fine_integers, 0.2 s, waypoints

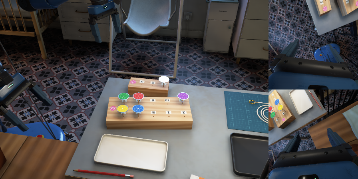R 448 -280 116, 62 -8 -78, -29 -95 -14, 94. L 561 137 173, 19 -10 -98, -54 -84 -2, 94. Camera 858 -795 664, -16 77 -62, 98 19 -2
44813,-27985,11563,-28904,4990,-10296,9400,56063,13685,17329,29548,-8674,3357,9400

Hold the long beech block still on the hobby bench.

44813,-27985,11563,-28904,4990,-10296,9400,56078,13694,17299,29548,-8674,3357,9400
